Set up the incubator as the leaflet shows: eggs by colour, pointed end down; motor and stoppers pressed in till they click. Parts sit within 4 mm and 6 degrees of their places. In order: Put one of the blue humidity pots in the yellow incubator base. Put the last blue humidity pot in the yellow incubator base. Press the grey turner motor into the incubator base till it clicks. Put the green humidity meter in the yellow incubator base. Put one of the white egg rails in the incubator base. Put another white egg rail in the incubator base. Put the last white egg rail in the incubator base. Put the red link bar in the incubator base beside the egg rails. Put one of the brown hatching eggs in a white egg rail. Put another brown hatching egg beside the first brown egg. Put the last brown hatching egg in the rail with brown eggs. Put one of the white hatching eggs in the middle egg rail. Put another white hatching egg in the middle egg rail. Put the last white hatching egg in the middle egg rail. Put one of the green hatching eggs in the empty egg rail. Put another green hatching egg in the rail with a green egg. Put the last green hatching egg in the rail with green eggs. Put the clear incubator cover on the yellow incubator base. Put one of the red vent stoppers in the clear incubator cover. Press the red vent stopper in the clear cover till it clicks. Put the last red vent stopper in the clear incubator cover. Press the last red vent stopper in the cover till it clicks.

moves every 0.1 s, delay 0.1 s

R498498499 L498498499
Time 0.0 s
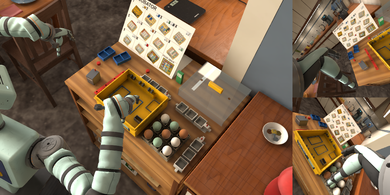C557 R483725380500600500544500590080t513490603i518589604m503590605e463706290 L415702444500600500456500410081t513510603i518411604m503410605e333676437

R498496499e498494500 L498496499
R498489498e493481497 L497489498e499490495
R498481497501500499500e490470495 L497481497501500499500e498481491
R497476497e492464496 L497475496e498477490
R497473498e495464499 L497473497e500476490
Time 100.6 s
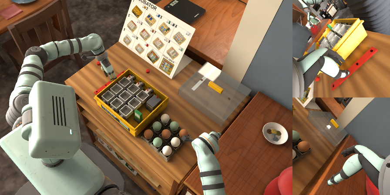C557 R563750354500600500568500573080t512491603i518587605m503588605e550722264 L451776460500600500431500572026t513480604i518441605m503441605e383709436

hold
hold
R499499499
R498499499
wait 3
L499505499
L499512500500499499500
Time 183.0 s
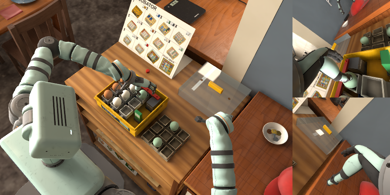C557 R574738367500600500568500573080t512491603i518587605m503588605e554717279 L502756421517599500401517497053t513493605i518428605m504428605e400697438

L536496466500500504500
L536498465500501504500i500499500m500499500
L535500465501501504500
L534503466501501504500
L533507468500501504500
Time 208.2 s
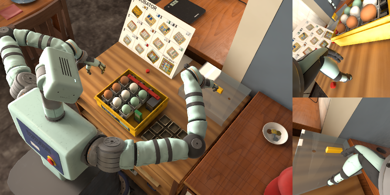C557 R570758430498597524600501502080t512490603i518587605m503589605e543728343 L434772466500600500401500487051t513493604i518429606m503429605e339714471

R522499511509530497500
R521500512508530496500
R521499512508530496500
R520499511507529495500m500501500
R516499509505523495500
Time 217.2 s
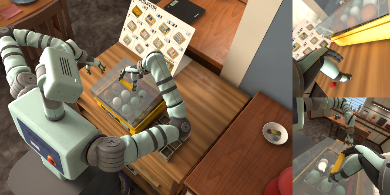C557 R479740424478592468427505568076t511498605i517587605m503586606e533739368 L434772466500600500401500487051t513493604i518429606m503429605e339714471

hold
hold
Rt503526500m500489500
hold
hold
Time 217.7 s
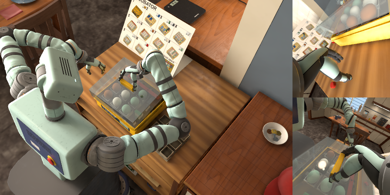C557 R479740424478592468427506568076t510498605i518586605m504586606e533739368 L434772466500600500401500487051t513493604i518429606m503429605e339714471

hold
R501500498499502500500
R502504498498503501500
R501505498499502501500
R500504498
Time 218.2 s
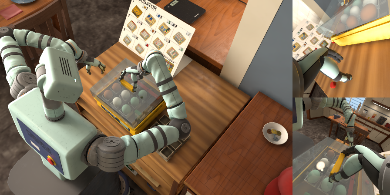C557 R479742424476591467429506570076t511498605i518586605m503585606e533740367 L434772466500600500401500487051t513493604i518429606m503429605e339714471

R500503499t503526501
R501501499
R502499499
R503498499
R504498499
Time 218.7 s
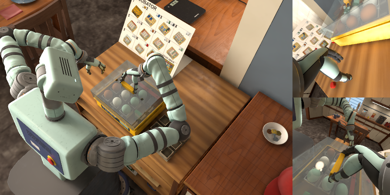C557 R480745424476591468429506570076t512497605i517586605m503585606e533742366 L434772466500600500401500487051t513493604i518429606m503429605e339714471

R504498499
R504500499500500502500
R505503498500500503500
R504505498499500503500e497511498
R503506499499500503500
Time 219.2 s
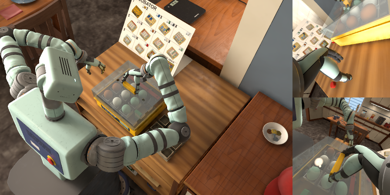C557 R482746424473591468429504570076t512498605i518587605m503586606e533744364 L434772466500600500401500487051t513493604i518429606m503429605e339714471

R502507499499500503500
R501507499499500502500
R500504500
R500500499
hold
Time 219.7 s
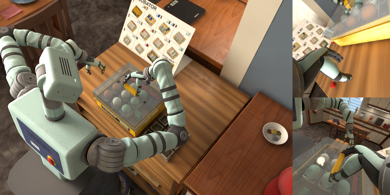C557 R483750424468589467429500570075t511498605i518587605m503586606e532749363 L434772466500600500401500487051t513493604i518429606m503429605e339714471

hold
Rt504525501m500489501
R500498499
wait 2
R500499498t502513501i499491502m500494500
Rt499500500i500499500m500500499
Rt500499500i500501500m500501500
Rt500499500i500501500
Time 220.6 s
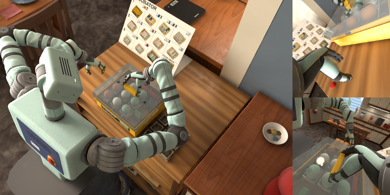C557 R483750424468589467428501570078t511497605i518588605m503587606e532749363 L434772466500600500401500487051t513493604i518429606m503429605e339714471

Rt500498500i500501500
Rt500498500i500501500
Rm500499500
Rt501499500
Rm500498500
hold
hold
Rt500501500m500498501
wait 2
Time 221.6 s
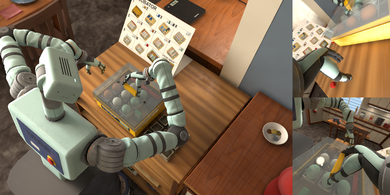C557 R483750424468589467429501570080t512493604i518590604m503587606e532749363 L434772466500600500401500487051t513493604i518429606m503429605e339714471

hold
hold
Ri499500500m500498500
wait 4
Rm500497500
hold
Ri500499500
hold
hold
hold
Ri500501500
hold
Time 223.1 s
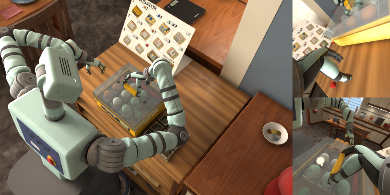C557 R483750424468589467429501570080t512494604i517589604m503587606e532749363 L434772466500600500401500487051t513493604i518429606m503429605e339714471

hold
hold
hold
hold
Rm500497501
hold
hold
hold
hold
hold
hold
hold
Rm500497500
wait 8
R500494498 L500498504t500499500i500501500m500501500
R500485498 L499498513500502500500
R501475499502504499500 L498499526500503500500i500500499
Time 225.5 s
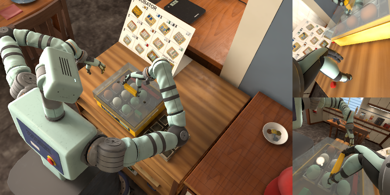C557 R483749424468589467429501570080t512494604i517591604m503587606e532747364 L434772468500600500401500487051t513492604i518429606m503429605e338714471

R503465498504510497500 L497500539500504500500t500494500i500502500m500502500
R508461498505514494500t500498500m501500500e510475496 L497500543500504500500t500497500m500502500
R515463500505515493500t501497499i500499500m500503499e509474495 L498500539500504500500m500501500
R523468502505515494500t501497499m500504499e509476492 L498502530501503500500t500495500i500505500m500502500
R531475503505515493500t501497499m500504499e509480489 L499503520501502500500t500497500m500504500
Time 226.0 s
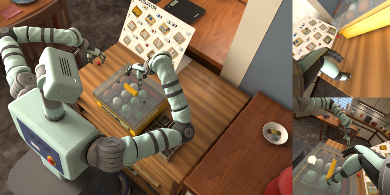C557 R486732424471593479443501582080t512492604i517590604m504585606e537736362 L433773487500600499400500494045t513489604i518431605m504431605e339715472

R535483503504515493500 L499503510t500496500i500502500m500502500
R537487504504515493500 Lt499500500i500501500m500502500
R538492504503515492500 L500498499501500500500t500501500m500502500
R538496504503515491500 Lt500501500
R538498505502515491500
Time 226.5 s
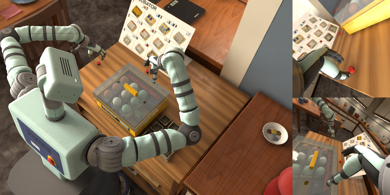C557 R508724428481598494472500596080t513490603i517589604m504589605e541726353 L433774493500600500400500496039t513486604i518435605m504435605e341717472

R539499506502515491500e501499496
R538499506501515491500e500500498
R535500505501514491500
R530500504501512492500
R522500502500509494500
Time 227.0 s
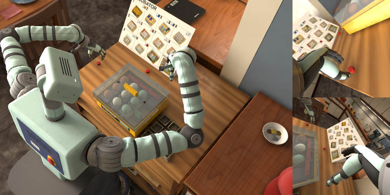C557 R529724431495600500499500600080t513490603i517589604m504589605e542724351 L433774493500600500400500496038t513486604i518435605m504435605e341717472

R513499501500505496500
R504499500500502498500
hold
hold
hold
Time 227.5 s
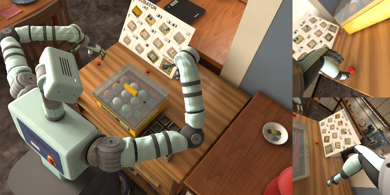C557 R535724432500600499506501600080t513490603i517589604m504589605e542724351 L433774493500600500400500496038t513486604i518435605m504435605e341717472

hold
hold
R500498499
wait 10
L499505499
L499512498
L499516498
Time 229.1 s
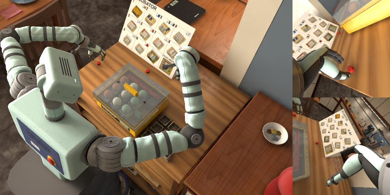C557 R535724432500600499506501600080t513490603i517589604m504589605e542724351 L432776493500600500400500496038t513486604i518435605m504435605e341717472

L499517498
L499513498
L500508498
L500503499
L499500499
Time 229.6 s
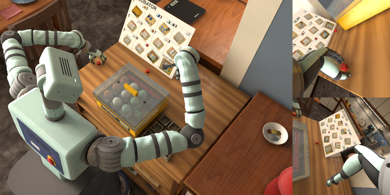C557 R535724432500600499506501600080t513490603i517589604m504589605e542724351 L432784492500600500400500496038t513486604i518435605m504435605e341721473

hold
Lt500498500i500503500m500503500
Lt500492500i500509500m500509500
Lt500488500i500512500m500512500
Lt500489500i500512500m500512500
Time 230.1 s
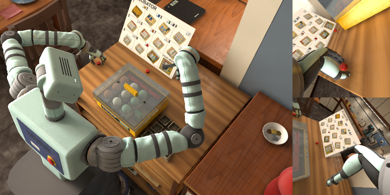C557 R535724432500600499506501600080t513490603i517589604m504589605e542724351 L432784492500600500400500496029t513482605i518440606m504441606e341721473

Lt500491500i500506500m500506500
Lt500501500i500501500m500501500
Lt500496498i500503498m500501498
Lt501492497i500506498m500503498
L500497499t501489497i500507498m500504498
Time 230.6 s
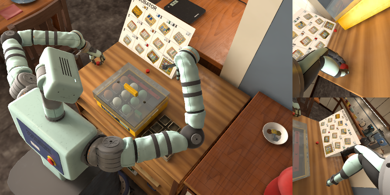C557 R535724432500600499506501600080t513490603i517589604m504589605e542724351 L432784492500600500400500496016t513476604i518448605m503447605e341721473

L500490499i500506498
L500480499499500500500t500493498i500504499m500503499
L500467499498500500500
L500456499497500500500
L502451495496500500500
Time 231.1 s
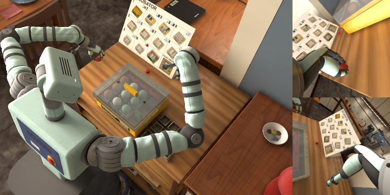C557 R535724432500600499506501600080t513490603i517589604m504589605e542724351 L432773492500600498400500496016t513476604i518448605m503447605e341718472

L505450491496500499500t501492498i499506498m500504499
L511454483496500499500t501491498
L516459475495501500500t501490498i499507498
L520468468495501500500
L524478462496500500500i500506498
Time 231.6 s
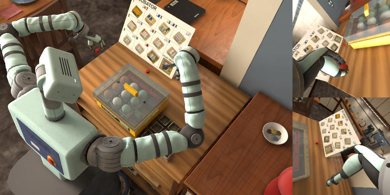C557 R535724432500600499506501600080t513490603i517589604m504589605e542724351 L438749483501599490400500497015t513476604i518448605m503448605e342709472

L526487459496500500500t500490497e521495509
L527493457495500499500e525499510
L527497456496500499500e528502510
L527499457496500500500
L527499457496500499500
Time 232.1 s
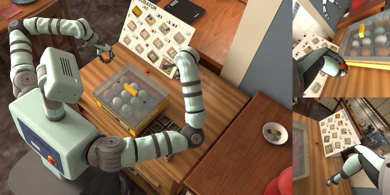C557 R535723432500600500506500600080t513490603i517589604m504589605e542724351 L453744460501599483400500497015t513475604i518448605m503448605e355708477

L526501458496500499500
L522501464496500499500
L518502471497500499500
L512504479498500499500
L506505488498500499500t500494499i499504499m501503499
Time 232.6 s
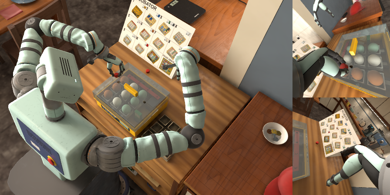C557 R535724432500600499506501600080t513490603i517589604m504589605e542724351 L465746441501597476400500497015t513475604i518449605m503448605e373708480

L501503495
L499500498
Lt500493498
hold
R499499499
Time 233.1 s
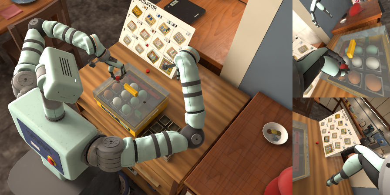C557 R535724432500600500506500600080t513490603i517589604m504589605e542724351 L466748439501597475400501496016t513476604i517448605m504448605e375710480

hold
hold
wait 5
L500504499
L501509498501500501500
L500507498
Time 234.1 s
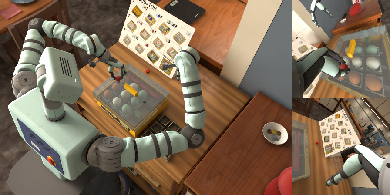C557 R535724432500600500506500600080t513490603i517589604m504589605e542724351 L467749439501597475400500496016t513476604i517448605m504448605e376711481

L499503499
L499500500
L499499501
L499499502
L499499501501500500500
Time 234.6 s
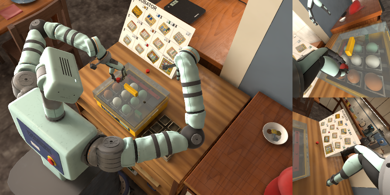C557 R535724432500600500506500600080t513490603i517589604m504589605e542724351 L467751439501597476400500496016t513476604i517448605m504448605e376711481

L499499498507500500500
L499500496513501501500
L500500494516500501500
L500500494515500501500
L499500496509500500500
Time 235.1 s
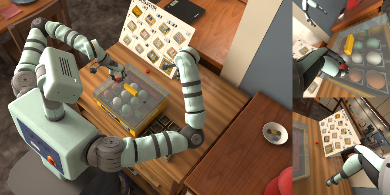C557 R535724432500600500506500600080t513490603i517589604m504589605e542724351 L467752438500600492400499497016t513476604i517448605m504448606e380708480

hold
L499498500501500500500
L499498500
hold
L499499499
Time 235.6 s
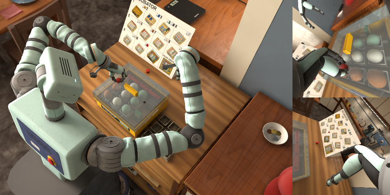C557 R535724432500600499506501600080t513490603i517589604m504589605e542724351 L467752438500600501400500497016t513476604i517448605m504448606e383706480

hold
hold
hold
hold
hold
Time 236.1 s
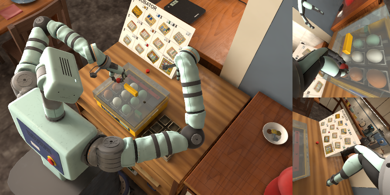C557 R535724432500600500506500600080t513490603i517589604m504589605e542724351 L467752438500600500400500497016t513476604i517448605m504448606e383706480

hold
hold
hold
hold
hold
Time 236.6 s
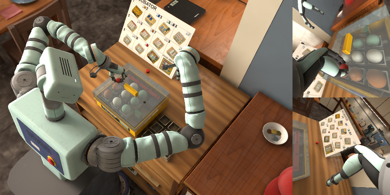C557 R535724432500600500506500600080t513490603i517589604m504589605e542724351 L467752438500600500400500497016t513476604i517448605m504448606e383706480

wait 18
Lt501494499i500503499
Lt500498500i500501500m500501500
Lt500501500i500499500m500499500
Lt500501500i500499500
Lt500502500i500498500m500498500
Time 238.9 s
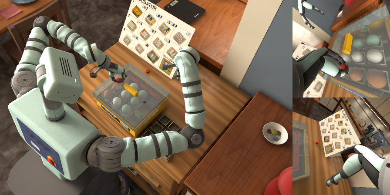C557 R535724432500600500506500600080t513490603i517589604m504589605e542724351 L467752438500600500400500497017t513477605i518448605m504447606e383706480

Lt500502500i500497500m500497500
Lt500505500i500494500m500494500
Lt500504500i500494500m500494500
Lt500502500
hold
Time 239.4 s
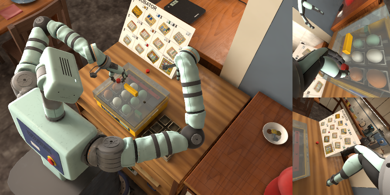C557 R535724432500600500506500600080t513490603i517589604m504589605e542724351 L467752438500600501400500497028t513482605i518441605m504441606e383706480

L499498499i500499500
L499494499
L499490499
L498489499
L497490499499500499500
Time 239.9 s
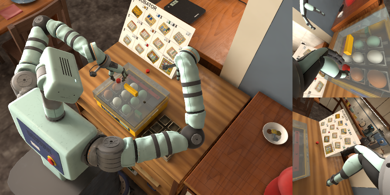C557 R535724432500600500506500600080t513490603i517589604m504589605e542724351 L467749438500600501400500497030t513482605i518440605m504439606e382705479

hold
hold
hold
Lt500495500i500505500m500506500
L499498499
Lt500495500i500506500m500506500
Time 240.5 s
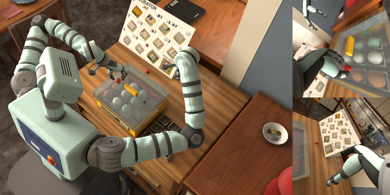C557 R535724432500600499506501600080t513490603i517589604m504589605e542724351 L466748438500600500400500497028t513481605i518440605m504441606e381704479

Lt500495500i500506500m500506499
Lt500496500i500506500m500506500
Lt500496500i500506500m500506500
Lt500495500i500505500m500505500
Lt500495500
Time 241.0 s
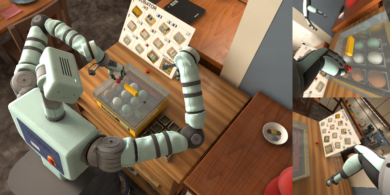C557 R535724432500600500506500600080t513490603i517589604m504589605e542724351 L466748438500600500400500497011t513474605i518450606m504450606e381704479

hold
Lt500496499i500504499m500502499
L499500499t500498500i500501500m499500500
L499503499
L499505499m500499500
